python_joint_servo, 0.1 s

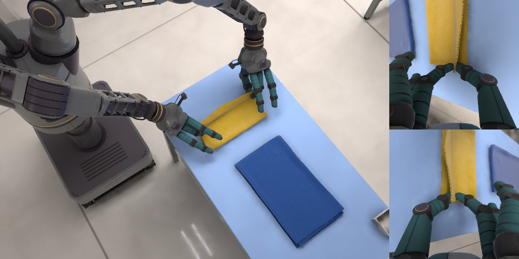R joints -33 83 12 100 17 -30 2, 525 479 821, 35 56 -75, 90 2 43, 0, tips 0 -14 233, 37 125 232, 0 14 235, -37 124 232. L joints 47 57 -31 76 63 55 -111, 512 782 824, 43 -26 -86, -89 0 -45, 0, tips 0 17 232, 37 -124 232, 0 -11 235, -37 -124 232. Torso joints 213. Camera 1093 176 2396, -34 17 -93, 54 84 -5
right.servo_j([-0.573, 1.448, 0.201, 1.738, 0.293, -0.530, 0.035])
right.gripper.move(0.000)
right.move_thumb(0.000, -0.014, 0.233)
right.move_index(0.037, 0.125, 0.232)
right.move_middle(0.000, 0.014, 0.235)
right.move_ring(-0.037, 0.124, 0.232)
left.servo_j([0.826, 0.987, -0.543, 1.320, 1.096, 0.951, -1.934])
left.gripper.move(0.000)
left.move_thumb(0.000, 0.017, 0.232)
left.move_index(0.037, -0.124, 0.232)
left.move_middle(0.000, -0.011, 0.235)
left.move_ring(-0.037, -0.124, 0.232)
torso.move(0.213)

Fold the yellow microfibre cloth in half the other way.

right.servo_j([-0.580, 1.441, 0.203, 1.752, 0.300, -0.539, 0.037])
right.move_thumb(0.000, -0.015, 0.231)
right.move_index(0.037, 0.147, 0.220)
right.move_middle(0.000, 0.011, 0.232)
right.move_ring(-0.037, 0.151, 0.217)
left.servo_j([0.828, 0.977, -0.543, 1.332, 1.094, 0.952, -1.941])
left.move_thumb(0.000, 0.017, 0.230)
left.move_index(0.037, -0.151, 0.217)
left.move_middle(0.000, -0.010, 0.232)
left.move_ring(-0.037, -0.146, 0.220)
